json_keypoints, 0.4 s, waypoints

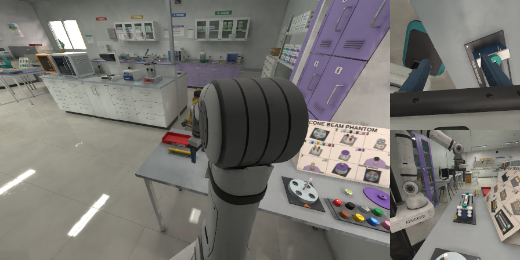R 399 -152 180, 0 1 -100, 44 -90 -1, 80. Base. Camera 0 105 638, 72 -42 -55, -51 -86 0
{"arm": {"points": [399.1, -152.4, 299.7, 377.5, -106.6, 180.0, 421.3, -196.5, 179.4]}, "base": [0.0, 0.0, 0.000]}

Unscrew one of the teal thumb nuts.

{"arm": {"points": [395.5, -232.3, 287.6, 410.9, -185.2, 167.4, 381.2, -280.7, 167.9]}}
